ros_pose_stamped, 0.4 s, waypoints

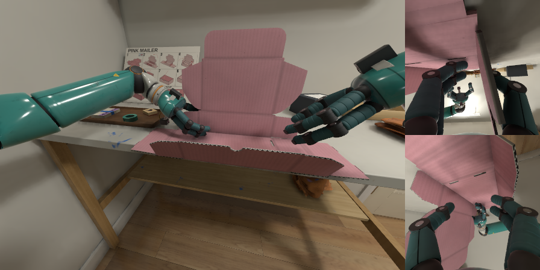R 466 -114 884, 26 65 -71, -93 36 -2, 66, tips 0 -42 146, 12 41 146, -12 41 147. L 543 86 826, -3 -86 -52, 98 -12 13, 26, tips 0 26 146, 12 -16 145, -12 -19 146. Base. Head 12 28. Camera 190 19 988, 87 18 -47, 21 -98 0
right_pose: {position: {x: 0.4661, y: -0.1136, z: 0.8835}, orientation: {x: -0.529, y: 0.759, z: 0.207, w: 0.317}}
right_gripper: {position: 0.0663}
right_thumb: {thumb_x: 0.0000, thumb_y: -0.0424, thumb_z: 0.1456}
right_index: {index_x: 0.0115, index_y: 0.0412, index_z: 0.1463}
right_middle: {middle_x: -0.0115, middle_y: 0.0408, middle_z: 0.1466}
left_pose: {position: {x: 0.5433, y: 0.0856, z: 0.8259}, orientation: {x: 0.672, y: 0.553, z: -0.327, w: 0.367}}
left_gripper: {position: 0.0263}
left_thumb: {thumb_x: 0.0000, thumb_y: 0.0258, thumb_z: 0.1456}
left_index: {index_x: 0.0115, index_y: -0.0162, index_z: 0.1446}
left_middle: {middle_x: -0.0115, middle_y: -0.0188, middle_z: 0.1463}
base: {forward: 0.0000, left: 0.0000, turn_left: 0.000}
head: {pan: 0.210, tilt: 0.487}

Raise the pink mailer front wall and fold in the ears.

right_pose: {position: {x: 0.4941, y: -0.1675, z: 0.8698}, orientation: {x: -0.561, y: 0.715, z: 0.255, w: 0.329}}
right_gripper: {position: 0.0658}
right_thumb: {thumb_x: 0.0000, thumb_y: -0.0415, thumb_z: 0.1461}
right_index: {index_x: 0.0115, index_y: 0.0413, index_z: 0.1462}
right_middle: {middle_x: -0.0115, middle_y: 0.0411, middle_z: 0.1467}
left_pose: {position: {x: 0.5430, y: 0.0866, z: 0.8160}, orientation: {x: 0.675, y: 0.557, z: -0.321, w: 0.363}}
left_gripper: {position: 0.0253}
left_thumb: {thumb_x: 0.0000, thumb_y: 0.0236, thumb_z: 0.1446}
left_index: {index_x: 0.0115, index_y: -0.0182, index_z: 0.1465}
left_middle: {middle_x: -0.0115, middle_y: -0.0184, middle_z: 0.1461}
base: {forward: 0.0001, left: -0.0002, turn_left: 0.000}
head: {pan: 0.223, tilt: 0.479}
